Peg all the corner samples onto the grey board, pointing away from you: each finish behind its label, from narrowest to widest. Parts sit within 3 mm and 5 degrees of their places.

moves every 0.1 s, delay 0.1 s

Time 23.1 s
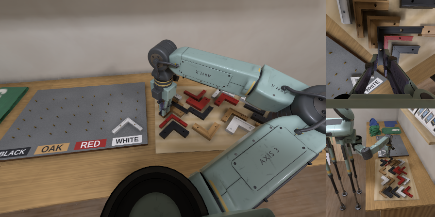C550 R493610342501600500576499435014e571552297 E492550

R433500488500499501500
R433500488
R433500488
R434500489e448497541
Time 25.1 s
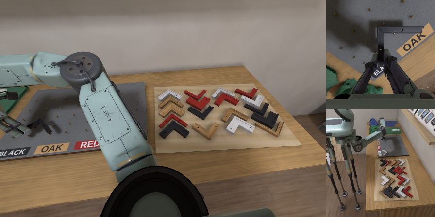C550 R354610316501600499578498438014e443554320 E492550

R452509493
R464510495
R478511499
R489511501
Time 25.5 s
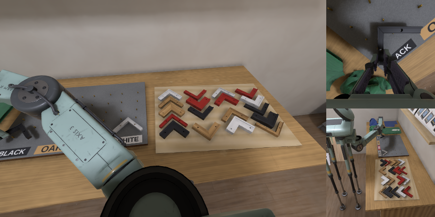C550 R338613313501600499578499438014e427560305 E492550

R497510503
R499507502
R500504501
hold
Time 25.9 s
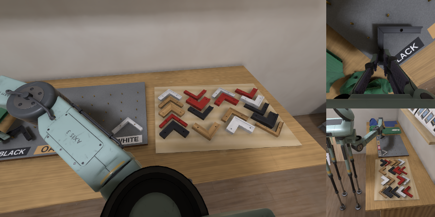C550 R337617314500600500578500438014e427561305 E492550

hold
R500500501
hold
hold
hold
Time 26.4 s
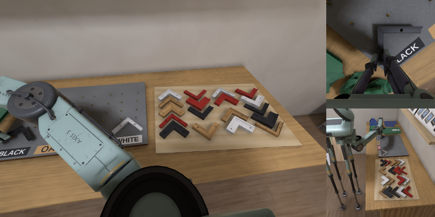C550 R337617314500600500578500438014e427562305 E492550

hold
R500501500
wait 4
R500502499
R500503499
